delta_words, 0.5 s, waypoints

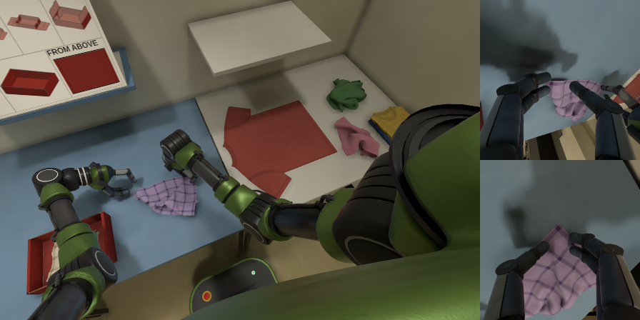R -204 819 401, 22 97 -12, 85 -25 -47, 29, tips 0 -25 146, 12 22 147, -12 22 146. L -420 798 354, 45 88 12, 66 -42 62, 28, tips 0 23 146, 12 -22 147, -12 -22 147. Base. Camera 842, 0 86 50, 100 0 0

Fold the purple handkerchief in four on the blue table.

R right 30 down 1 away 18 cw 3 open 1t500501501i500500500m500501500 L right 0 close 1t500501499i500500500m500500500 B500500500
